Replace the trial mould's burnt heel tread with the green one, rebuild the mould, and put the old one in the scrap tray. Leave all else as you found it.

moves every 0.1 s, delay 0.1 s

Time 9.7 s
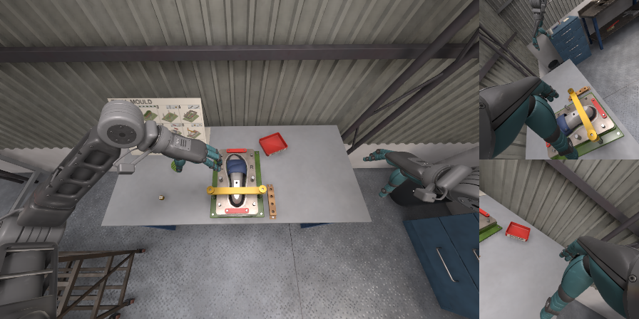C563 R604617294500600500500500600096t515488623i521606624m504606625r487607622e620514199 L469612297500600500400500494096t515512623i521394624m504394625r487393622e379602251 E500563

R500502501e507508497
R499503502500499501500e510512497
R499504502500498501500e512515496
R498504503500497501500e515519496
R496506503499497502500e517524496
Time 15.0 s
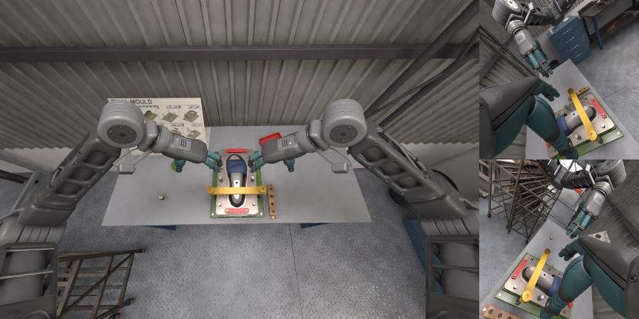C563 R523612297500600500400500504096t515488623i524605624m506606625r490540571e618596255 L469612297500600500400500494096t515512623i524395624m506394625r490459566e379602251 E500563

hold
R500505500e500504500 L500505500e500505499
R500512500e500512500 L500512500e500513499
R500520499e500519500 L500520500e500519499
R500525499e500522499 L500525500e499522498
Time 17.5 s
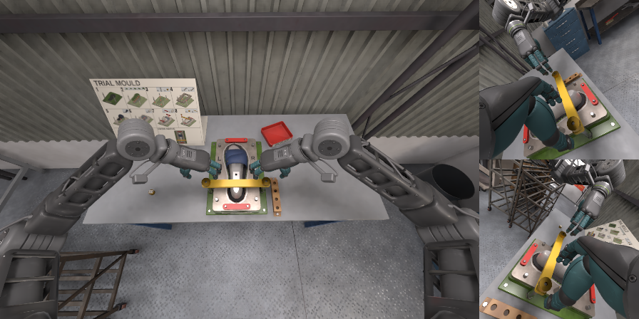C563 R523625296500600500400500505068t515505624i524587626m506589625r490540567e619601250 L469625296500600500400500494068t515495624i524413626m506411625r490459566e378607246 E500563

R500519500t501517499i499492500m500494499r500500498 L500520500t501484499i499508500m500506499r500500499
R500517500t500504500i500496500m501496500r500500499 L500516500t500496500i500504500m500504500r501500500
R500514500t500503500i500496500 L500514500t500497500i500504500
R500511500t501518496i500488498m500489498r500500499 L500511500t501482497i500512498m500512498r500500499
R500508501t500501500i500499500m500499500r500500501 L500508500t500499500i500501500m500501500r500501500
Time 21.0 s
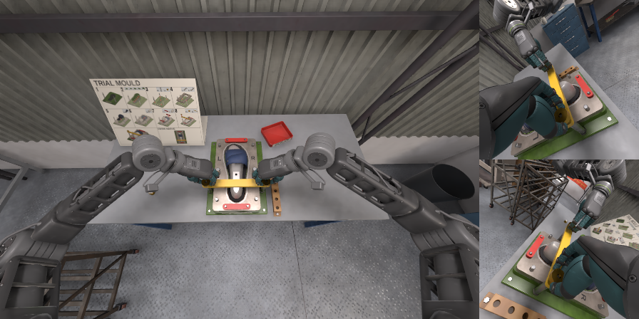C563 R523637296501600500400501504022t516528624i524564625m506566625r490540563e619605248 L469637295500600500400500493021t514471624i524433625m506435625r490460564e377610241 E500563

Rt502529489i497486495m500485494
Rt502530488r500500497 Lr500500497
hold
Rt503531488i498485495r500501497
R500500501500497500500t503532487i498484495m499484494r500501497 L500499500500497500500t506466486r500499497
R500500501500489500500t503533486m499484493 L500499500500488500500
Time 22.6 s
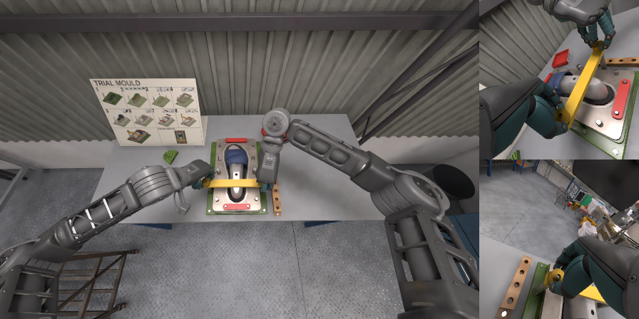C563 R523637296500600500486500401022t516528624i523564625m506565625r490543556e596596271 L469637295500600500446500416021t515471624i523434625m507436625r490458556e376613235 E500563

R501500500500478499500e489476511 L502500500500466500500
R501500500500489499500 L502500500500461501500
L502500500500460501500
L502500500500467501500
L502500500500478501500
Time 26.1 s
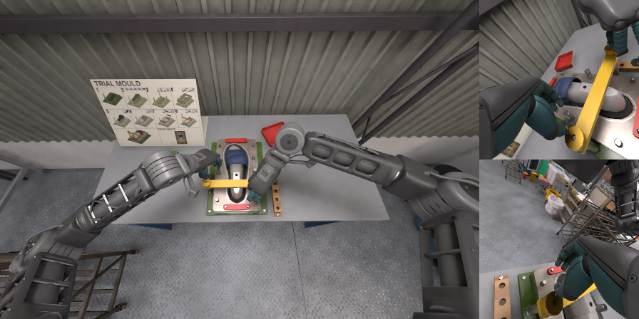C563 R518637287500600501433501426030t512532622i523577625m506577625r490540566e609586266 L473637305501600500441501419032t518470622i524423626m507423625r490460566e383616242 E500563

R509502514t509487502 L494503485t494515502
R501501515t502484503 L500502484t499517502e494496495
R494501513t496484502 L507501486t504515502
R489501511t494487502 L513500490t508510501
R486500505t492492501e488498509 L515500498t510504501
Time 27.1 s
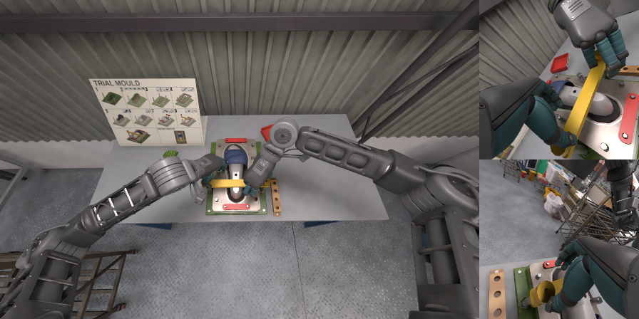C563 R514637291501600501432501426061t508501624i523577625m506577625r490540566e605586269 L478637301501600500441500419054t523492625i524423626m507423625r490460566e384618243 E500563

R509501485t507521500 L485500510t493489499
R514501489t515518500 L482501505t490495500
R517502496t520511501 L483503496t488503501
R517503504t519500502 L487503489t488509501
R512503511t516490503 L492503485t491514502
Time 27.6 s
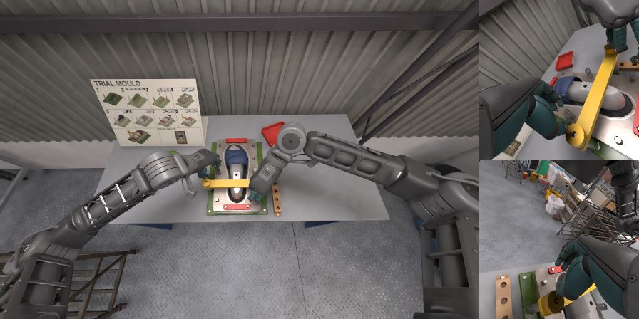C563 R519636287500600501433501425027t510535620i523577625m506577625r490540566e610586266 L472636304501600501441501419030t516468622i524423626m507423625r490460566e382615242 E500563

R506503515t510483504 L498503483t496518502
R498503515t503478504 L506502485t501517502
R492502514t496476504e490498508 L512501490t506512501
R487501509t491479503 L514500497t509506501
R484499503t488487501 L514499503t511500501
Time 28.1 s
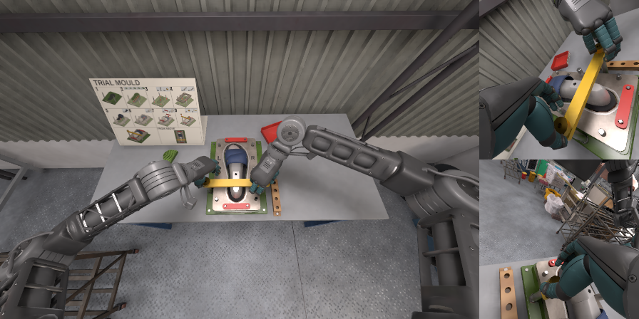C563 R519637294501600500432501427048t531514624i523577625m506577625r490540566e608586267 L473637298500600500441500420054t507492624i524423626m507423625r490460566e379615239 E500563

R485500494t487497500 L511500508t510494501
R489500488t487506500 L508500513t507490500
R496500484t490512500 L502500516t503487500
R501500482t495517500 L494500516t499485500
R506500484t504519500 L487500512t494486500
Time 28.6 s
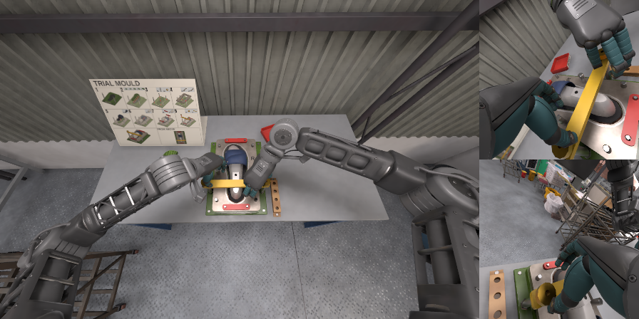C563 R514637290501600501433501426061t501502622i523577625m506577625r490540566e606587268 L478637303501600500441500419049t527487624i524423626m507423625r490460566e385618244 E500563

R511500487t512520501 L482501507t491491500
R515501492t520521502 L481502499t489499500
R516502497t525520502 L484503490t488505500
R515502501t529517502 L492503484t490509501
R512502504t532514501 L499504481t493511501
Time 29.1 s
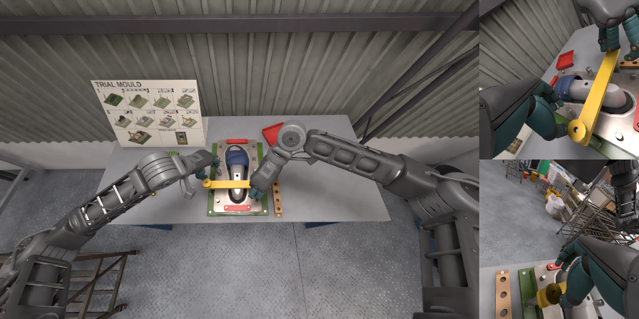C563 R518637290499600501434501425045t494517621i523577625m506577625r490540566e610586265 L470636304500600501441501419035t514473623i524423626m507423625r490460566e381615240 E500563

R507502505t534511501e498498502 L507503483t498510501
R499502504t535512499e494497505 L512501486t501507500
R491502500t526515497 L515501490t506505501
R485502496t512515496 L516501496t511500501
R485501491t503515497 L514500505t513494501
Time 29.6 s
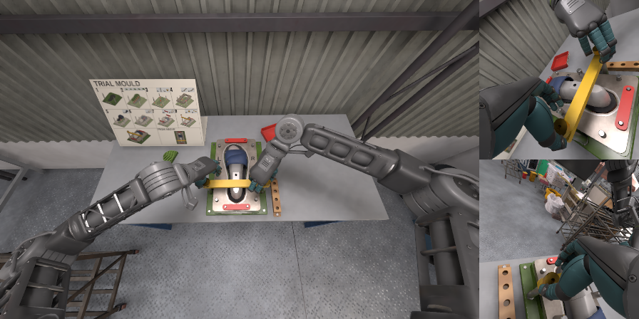C563 R518637295501600500433501426047t536515623i523577625m506577625r490540566e607586268 L474637298500600500441500420055t505494623i524423626m507423625r490460566e380616239 E500563

R486500487t494516499 L510499512t510489501
R488499484t493517499 L501500516t504488500
R492499484t484516500 L493500516t500491500
R502500488t487508501 L487500514t497494499
R511500492t487494502 L485500510t492499500
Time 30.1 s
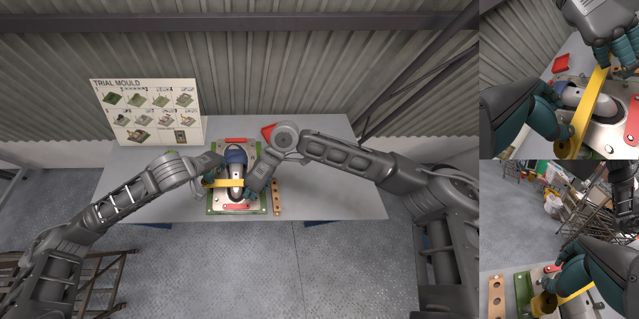C563 R514637288501600500432501426033t531529622i523577625m506577625r490540566e606587268 L477636303501600500441500419040t524478624i524423626m507423625r490460566e385618244 E500563

R514500497t487488502 L483502501t490505500
R513500502t488488501 L483502493t492509501
R509500508t492491501 L488502487t495512501
R506501514t493491501e499496502 L495502484t499514501
R500500517t492490501 L503500486t503510501
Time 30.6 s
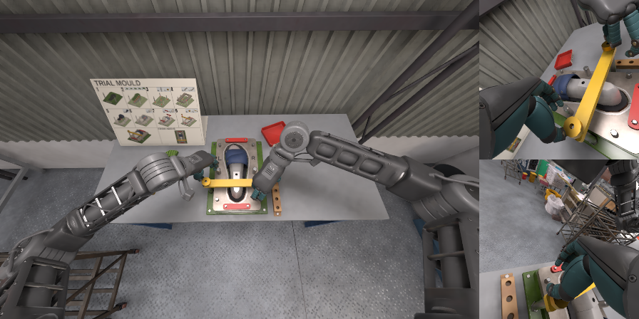C563 R521637289501600500432500426040t521522624i523577625m506577625r490540566e611586265 L470637302500600500441500419043t509481623i524423626m507423625r490460566e380615240 E500563

R495499516t490491500 L507500489t505505501
R493499511t489494500 L505500494t506501501
Rt490500499 Lt505497501
Lt504495500
Rt502504500 Lt503495500
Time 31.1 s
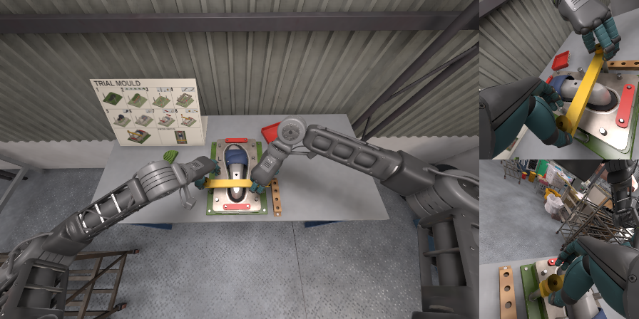C563 R519637294501600500432500426051t510511624i523577625m506577625r490540566e608586267 L472637298500600500441500419051t515490625i524423626m507423625r490460566e379615239 E500563

Rt505505500 Lt502494500
Rt506506500 Lt501493500
Rt505506500 Lt500492499
R495500500t505507500 L506500500t499492499
R489500500t505507500 L512500500t499491499
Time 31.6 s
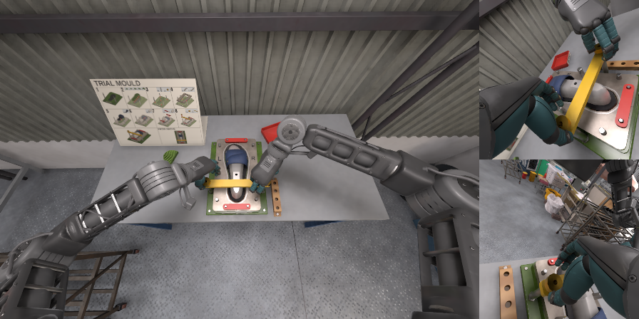C563 R519637294501600500433501426049t513513624i523577625m506577625r490540566e608586267 L472637298500600500441500419050t517488625i524423626m507423625r490460566e379615239 E500563

R486500497t504509500 L514500505t498490499
R485500491t502511500 L511499510t497490499
R489500486t502513499 L504499514t495492499
R495501482t505515499 L498501515t494495499
R503501481t509515499 L492502513t493499500
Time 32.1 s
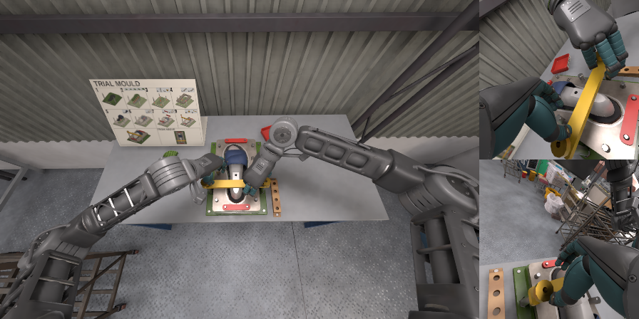C563 R513637291501600501433501426049t509513624i523577625m506577625r490540566e605586269 L478636302501600500441501419038t520477623i524423626m507423625r490460566e385618243 E500563

R511501484t512510500 L488501509t492504501
R516502492t511502500 L486501503t494508501
R517501500t507496501 L486501497t497510501
R514501506t504492501 L487501491t500511501
R510501511t500490502e503496499 L492501487t502509501
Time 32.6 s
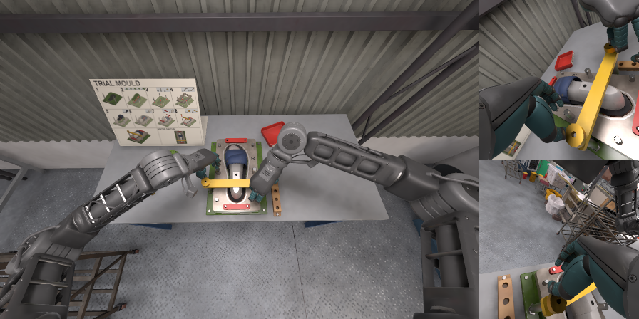C563 R519637287501600501433501426035t521527623i523577625m506577625r490540566e610586265 L472636304500600500441500419041t510479624i524423626m507423625r490460566e382616242 E500563

R503501514t497490501 L499501485t504507501
R498500516t494490501m500499500 L505500486t506503501i500501500
R500499516t492492501 L502499487t506499500m500501500
R505497515t489495500 L494497488t505496500
R505498510t491498500 L492498492t502495500
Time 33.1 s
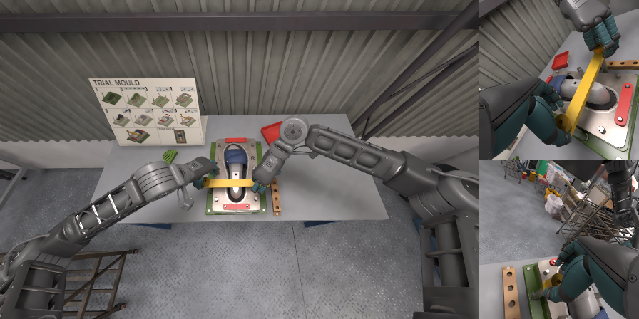C563 R521636294501600500432501426047t519515625i523577625m506576625r490540566e609585266 L471636297500600500441500419048t515487625i524424626m507423625r490460566e378615238 E500563

R503499503t497502500 L497500496
Rt500503500 Lt499497500
Rt502504500i500497500m500497500 Lt499497500i500504500m500503500
Rt501506500i500496501m500496501 Lt499495500i500506500m500505501
Ri500496500m500496500 Lt500495500m500504500
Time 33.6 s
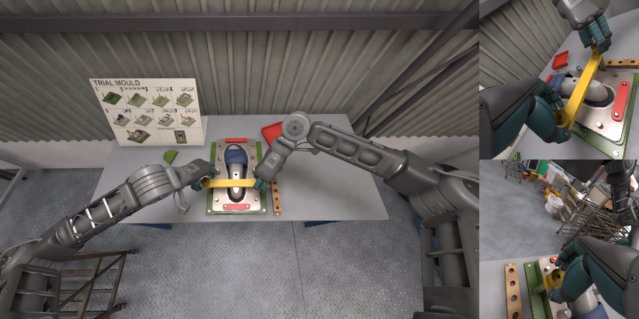C563 R522636296501600500433501426043t515517625i523576625m506575625r490540566e609585266 L469636295500600500441500419041t515482625i524426626m507425625r490460566e376614236 E500563

Rt500505500i500496500m500495500 Lt500495500i500506500m500505500
Rt500505500i500494500m500495500 Lt500495500i500506500m500506500
Rt500505500m500495500 Lt500495500i500506500
Rt500505500i500495500m501495500 Lt500495500i500506500m500505500
Rt500505500i500494500m501495500 Lt500499500i500501500m500506500
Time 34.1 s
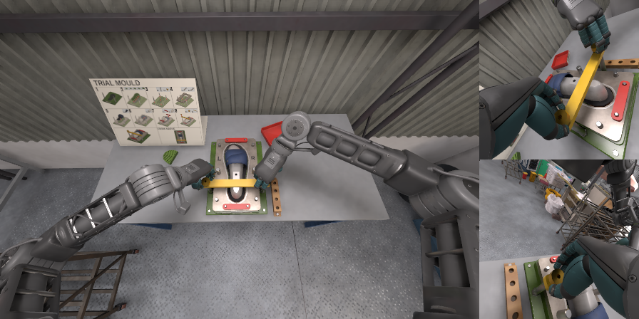C563 R522636296501600500433501426028t515525625i523568626m506568625r490540566e609585266 L469636295500600500441500419027t515476625i524434626m506433626r490460566e376614236 E500563

Rt500502500i500494500m501500500 Lt500496499i499503499m500502499
Rt501509498i500496499m500496498 Lt501485496i498508497m499506497r500499498
Rt502519494i499492497m499491496r500500497 L500500499t502477493i498512496m499509495r500500497
Rt502524492i498490496m499488495
Rt502520494i499491497m499490496r500500497 Lr500500497
R500499500t502520494i499490497m499489496r500500497 L500498500m500509497r500500497
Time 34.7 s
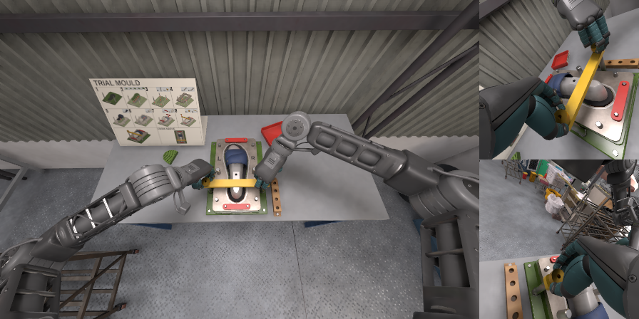C563 R523636296501600500433501426023t515528624i524565625m506567625r490540564e609585266 L469636295500600500441500419023t515473624i524435625m506435625r490460563e376614236 E500563

R499497500r500500497 L500497500
R499496500 L500496500r500500497
R499494500t502523492i498490497m500488495r500500497 L500495501
Rt503526491i498489497m500486495
R499495501t503529489i498488496m500485494r500501497 Lt501480494r500499498
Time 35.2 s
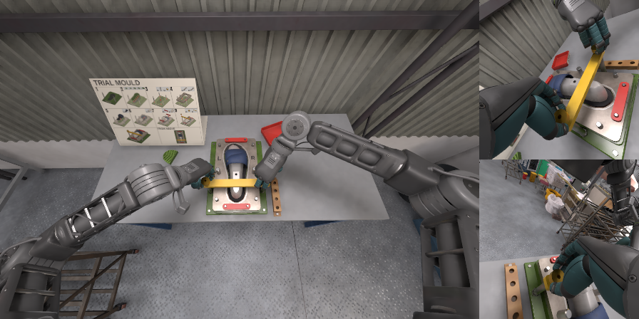C563 R523635296501600500433501426023t515528624i524564625m506566625r490540560e609585267 L469634295500600500441500419023t515473624i524435625m506435625r490460559e376613236 E500563

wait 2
Rr500501499 Lr500499499
hold
L499499501
Rr500501499 Lr500499499
hold
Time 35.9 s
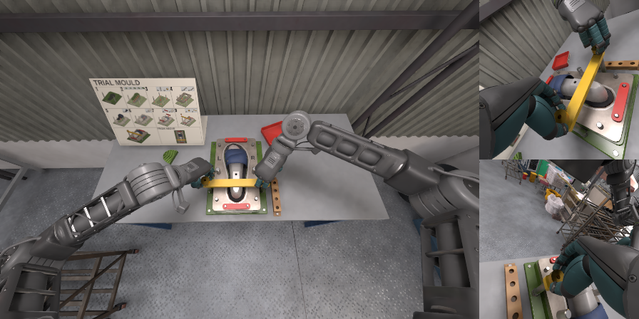C563 R523635296501600500433500426022t515528624i525563625m506566625r490542556e609585267 L469634295500600500441500419023t515473624i524435625m506435625r490458557e376613237 E500563

L500500501
hold
hold
R499498501
R499501501
R500502501
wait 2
R495503495t501518495i498493498m500491497
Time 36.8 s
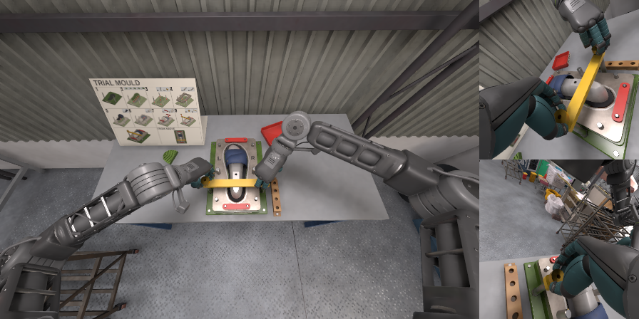C563 R522636296500600500433500426022t516528624i525564625m506566625r490543556e609585267 L469634295500600500441500419023t515473624i524435625m506435625r490457556e376613237 E500563

R489504491t500503500i500499500m500498500
R484504492t499500500i500503501m500503501
R481504495t499501499i501506501m500507501 Lt503476493i498512497m500510496
R481505494t498502498i500510500m500511500r500499502e490500507 Lt503473491i498513496m500511495
R484504489t499502498i500512500m500511500r500499505 Lt503475492i498512496m500510496
